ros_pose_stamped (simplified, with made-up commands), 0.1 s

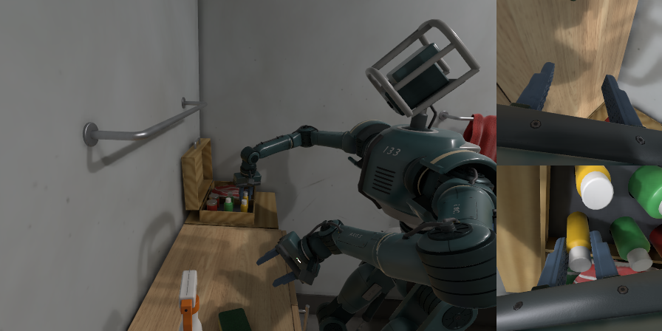R 493 -382 71, 7 -19 -98, 94 35 0, 27. L 432 152 101, 66 -30 -69, 63 -29 72, 58. Base. Camera 513 781 585, -2 -95 -30, -100 1 3
right_pose: {position: {x: 0.4929, y: -0.3818, z: 0.0715}, orientation: {x: 0.569, y: 0.816, z: -0.058, w: 0.082}}
right_gripper: {position: 0.0272}
left_pose: {position: {x: 0.4317, y: 0.1523, z: 0.1005}, orientation: {x: 0.774, y: 0.497, z: 0.215, w: 0.330}}
left_gripper: {position: 0.0584}
base: {forward: 0.0000, left: 0.0000, turn_left: 0.000}

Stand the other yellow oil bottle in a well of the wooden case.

right_pose: {position: {x: 0.4931, y: -0.3814, z: 0.0685}, orientation: {x: 0.569, y: 0.816, z: -0.058, w: 0.082}}
right_gripper: {position: 0.0241}
left_pose: {position: {x: 0.4316, y: 0.1524, z: 0.1008}, orientation: {x: 0.774, y: 0.497, z: 0.215, w: 0.330}}
base: {forward: -0.0002, left: -0.0001, turn_left: 0.000}
